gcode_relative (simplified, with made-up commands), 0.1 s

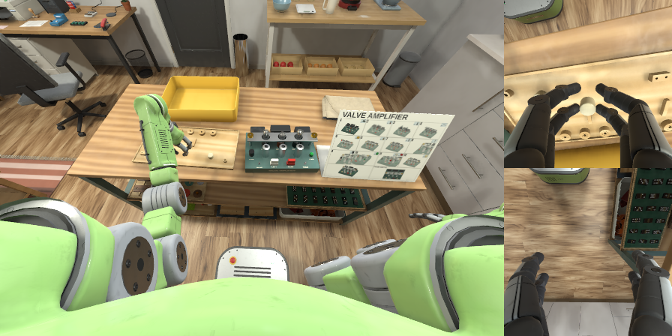R 218 -594 869, 0 0 -100, 100 3 0, 126, tips 18 -74 147, 18 74 147, -18 74 147, -18 -74 147. L 556 344 862, 8 -1 -100, 21 98 0, 21, tips 18 18 147, 18 -18 146, -18 -20 147, -18 20 147. Base. Camera 101 3 1479, 52 2 -86, 4 -100 0

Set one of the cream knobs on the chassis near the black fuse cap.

T2 G91 G1 X-2.9 Y-18.6 Z12.8 A0.0 B0.0 C-0.2 S21.4
T2 M100 (ring) 0.0 -1.3 -0.6
